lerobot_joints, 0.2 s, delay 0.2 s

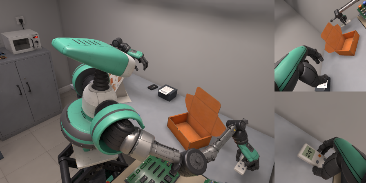R joints 68 37 -51 62 24 -93 84, 639 -406 85, 0 1 -100, 32 -95 -1, 40, tips 15 18 124, 24 73 125, 6 73 125, -10 42 57, -22 42 51. L joints 11 61 38 131 99 -83 -14, 385 281 340, 33 -15 -93, -63 70 -34, 40, tips 15 -19 124, 24 -74 125, 6 -74 125, -10 -40 66, -22 -39 59. Torso joints 259. Base. Camera -129 -663 843, 39 75 -54, 90 -44 5
{"right_j1.pos": 68.1, "right_j2.pos": 36.7, "right_j3.pos": -51.2, "right_j4.pos": 61.8, "right_j5.pos": 23.8, "right_j6.pos": -93.3, "right_j7.pos": 84.0, "right_grip.pos": 41, "right_thumb_x.pos": 15.4, "right_thumb_y.pos": 18.0, "right_thumb_z.pos": 124.0, "right_index_x.pos": 23.6, "right_index_y.pos": 72.7, "right_index_z.pos": 125.2, "right_middle_x.pos": 6.5, "right_middle_y.pos": 72.6, "right_middle_z.pos": 125.4, "right_ring_x.pos": -10.2, "right_ring_y.pos": 41.8, "right_ring_z.pos": 56.5, "right_little_x.pos": -21.8, "right_little_y.pos": 41.5, "right_little_z.pos": 51.1, "left_j1.pos": 10.9, "left_j2.pos": 61.4, "left_j3.pos": 37.8, "left_j4.pos": 131.1, "left_j5.pos": 99.0, "left_j6.pos": -82.9, "left_j7.pos": -13.7, "left_grip.pos": 42, "left_thumb_x.pos": 14.9, "left_thumb_y.pos": -19.2, "left_thumb_z.pos": 124.5, "left_index_x.pos": 23.8, "left_index_y.pos": -74.2, "left_index_z.pos": 125.2, "left_middle_x.pos": 6.4, "left_middle_y.pos": -74.3, "left_middle_z.pos": 125.3, "left_ring_x.pos": -10.1, "left_ring_y.pos": -40.4, "left_ring_z.pos": 66.0, "left_little_x.pos": -21.6, "left_little_y.pos": -38.6, "left_little_z.pos": 59.2, "t1.pos": 259.1, "forward.pos": 0.0, "left.pos": 0.0, "turn_left.pos": 0.0}

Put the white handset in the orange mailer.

{"right_j1.pos": 63.2, "right_j2.pos": 45.3, "right_j3.pos": -49.4, "right_j4.pos": 77.3, "right_j5.pos": 28.4, "right_j6.pos": -90.3, "right_j7.pos": 75.8, "right_grip.pos": 26, "right_thumb_x.pos": 16.2, "right_thumb_y.pos": 29.1, "right_thumb_z.pos": 122.2, "right_index_x.pos": 22.7, "right_index_y.pos": 67.0, "right_index_z.pos": 124.2, "right_middle_x.pos": 6.3, "right_middle_y.pos": 67.1, "right_middle_z.pos": 124.0, "right_ring_x.pos": -10.5, "right_ring_y.pos": 41.6, "right_ring_z.pos": 56.9, "right_little_x.pos": -21.2, "right_little_y.pos": 41.1, "right_little_z.pos": 51.8, "left_j1.pos": 10.9, "left_j2.pos": 61.3, "left_j3.pos": 37.9, "left_j4.pos": 131.2, "left_j5.pos": 99.0, "left_j6.pos": -83.0, "left_j7.pos": -13.6, "left_grip.pos": 42, "left_thumb_x.pos": 14.9, "left_thumb_y.pos": -19.4, "left_thumb_z.pos": 124.5, "left_index_x.pos": 23.5, "left_index_y.pos": -74.0, "left_index_z.pos": 125.2, "left_middle_x.pos": 6.3, "left_middle_y.pos": -74.4, "left_middle_z.pos": 125.2, "left_ring_x.pos": -10.3, "left_ring_y.pos": -40.3, "left_ring_z.pos": 65.5, "left_little_x.pos": -21.1, "left_little_y.pos": -38.7, "left_little_z.pos": 58.7, "t1.pos": 259.2, "forward.pos": 0.0, "left.pos": 0.0, "turn_left.pos": 0.0}
